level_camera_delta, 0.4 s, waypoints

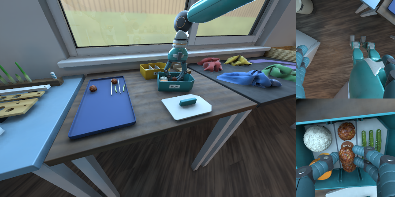R 138 217 491, 0 100 -1, 100 0 -7, 22, tips 0 -19 146, 12 20 146, -12 21 147. L -303 -159 -126, 0 100 0, 70 0 72, 126, tips 0 75 145, 12 -74 147, -12 -74 147. Base. Head -46 36. Camera 265, 0 58 81, 100 0 0

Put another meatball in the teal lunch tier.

R500522500500500501486t500502499i500499500m500499499 L499500500500500500500 B500500500 E502500
